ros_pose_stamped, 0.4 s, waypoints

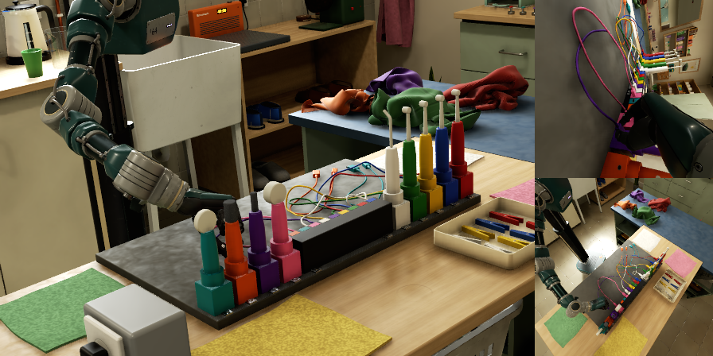R 564 -548 64, 55 -21 -81, 43 90 6, 2, tips 14 34 125, 16 57 125, 6 45 62, -10 43 56, -22 42 50. Base. Camera 1259 -1778 710, -42 84 -34, 91 42 -8
pose: {position: {x: 0.5642, y: -0.5478, z: 0.0638}, orientation: {x: 0.220, y: 0.924, z: -0.039, w: 0.309}}
gripper: {position: 0.0019}
thumb: {thumb_x: 0.0142, thumb_y: 0.0341, thumb_z: 0.1246}
index: {index_x: 0.0161, index_y: 0.0570, index_z: 0.1255}
middle: {middle_x: 0.0064, middle_y: 0.0449, middle_z: 0.0622}
ring: {ring_x: -0.0100, ring_y: 0.0433, ring_z: 0.0556}
little: {little_x: -0.0220, little_y: 0.0418, little_z: 0.0504}
base: {forward: 0.0000, left: 0.0000, turn_left: 0.000}

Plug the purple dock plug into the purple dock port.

pose: {position: {x: 0.5793, y: -0.5548, z: 0.0639}, orientation: {x: 0.221, y: 0.924, z: -0.038, w: 0.311}}
gripper: {position: 0.0000}
thumb: {thumb_x: 0.0158, thumb_y: 0.0449, thumb_z: 0.1213}
index: {index_x: 0.0179, index_y: 0.0458, index_z: 0.1214}
middle: {middle_x: 0.0064, middle_y: 0.0450, middle_z: 0.0622}
ring: {ring_x: -0.0101, ring_y: 0.0435, ring_z: 0.0555}
little: {little_x: -0.0216, little_y: 0.0418, little_z: 0.0504}
base: {forward: 0.0004, left: 0.0006, turn_left: 0.001}
